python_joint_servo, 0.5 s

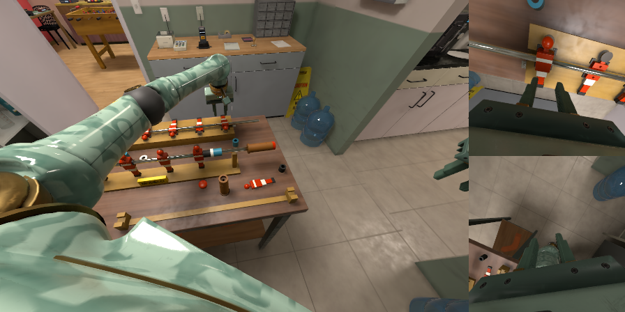R joints 108 60 -99 101 120 -103 89, 507 -345 212, 18 -6 -98, -28 -96 0, 35. L joints 81 29 -68 45 95 -102 80, 649 350 98, 14 10 -99, -57 82 0, 35. Torso joints 371. Base. Head 25 50. Camera 124 32 523, 58 27 -77, 43 -91 0
right.servo_j([1.889, 1.048, -1.722, 1.759, 2.092, -1.801, 1.559])
right.gripper.move(0.035)
left.servo_j([1.406, 0.511, -1.189, 0.794, 1.655, -1.773, 1.393])
left.gripper.move(0.035)
torso.move(0.371)
base.move(0.000, 0.000, 0.000)
head.move(0.439, 0.879)

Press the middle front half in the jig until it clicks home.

left.servo_j([1.388, 0.471, -1.199, 0.759, 1.599, -1.705, 1.378])
head.move(0.437, 0.879)
